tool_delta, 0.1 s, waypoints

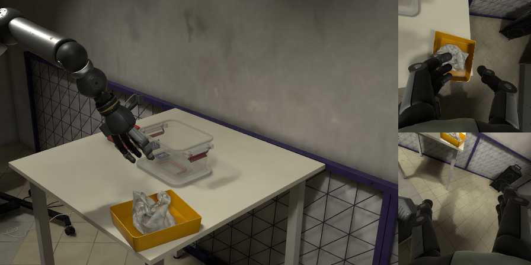R -599 650 693, 71 46 53, 70 -41 -58, 126, tips 0 -75 145, 23 74 147, 0 74 147, -23 74 147. L -151 605 1279, 50 86 5, 55 -28 -78, 49, tips 0 34 145, 23 -32 147, 0 -33 147, -23 -32 147. Camera 1591, 0 39 92, 100 0 0

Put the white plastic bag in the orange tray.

done
